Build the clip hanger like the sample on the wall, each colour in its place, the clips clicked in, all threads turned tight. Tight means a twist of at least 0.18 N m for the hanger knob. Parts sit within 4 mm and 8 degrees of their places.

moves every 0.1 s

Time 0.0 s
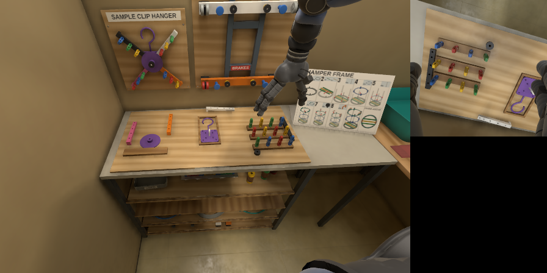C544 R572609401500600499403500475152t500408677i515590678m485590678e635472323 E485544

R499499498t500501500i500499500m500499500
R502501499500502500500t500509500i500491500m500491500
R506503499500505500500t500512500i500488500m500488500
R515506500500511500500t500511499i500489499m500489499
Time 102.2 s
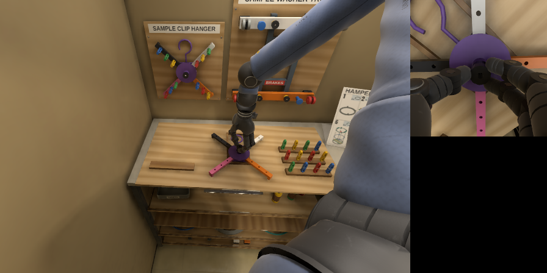C542 R541662412501600500550499414017t500479676i515519677m485518677e602492371 E468541

R501503499500551501500
R502502499500552501500
R502502499500552500500
R502503498500551500500
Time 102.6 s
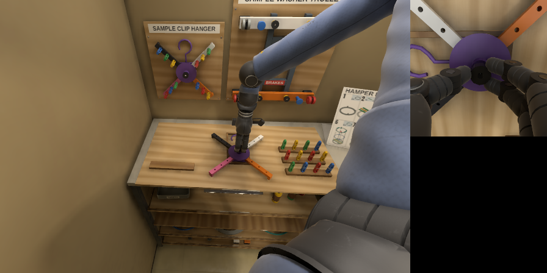C542 R541662412500600499477499403017t500479675i515519677m485519677e610499370 E468541

R502502498500550500500
R502502498499550500500
R502502497499550500500
R502502497500550500500
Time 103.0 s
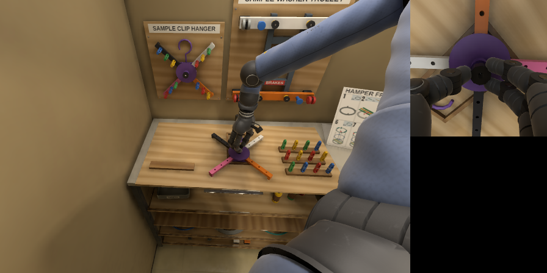C542 R542662412499600499417499444017t500479675i515519677m485519677e617505369 E468541

R502502497500549500500
R501502497500549500500
R501502496500549500500
R501502496499550500500
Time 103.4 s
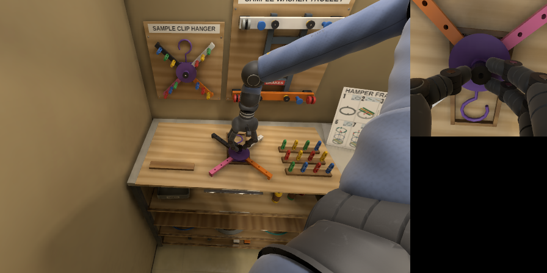C542 R542662411499600500400499504017t500479675i515519677m485519678e622511368 E468541

R501502496499550500500
R500502497500550500500
R500502497500549500500
R500502497499549500500
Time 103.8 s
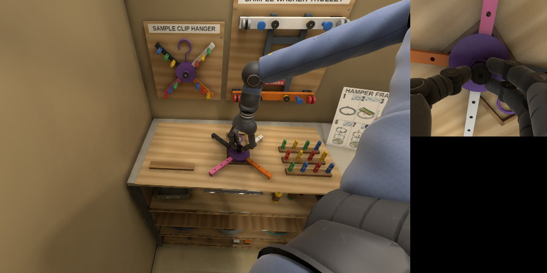C542 R542662411498600500435499576017t500480675i515519677m485519678e625516367 E468541

R500502497499550500500
R500502497499544500500
R500502497500536500500t500511496m500489497
R500501497500523500500t500505499i500496499m500495499
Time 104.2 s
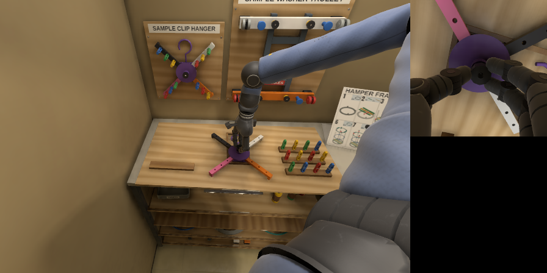C542 R541662410499600501484499599017t500479675i515519677m485519677e627519367 E468541

R500500497499510500500t500499500i500501500m500501500
Rt500499500i500502500m500502500
Rt500497500i500502500m500502500
R501501498500500499500t500496500i500503500m500503500
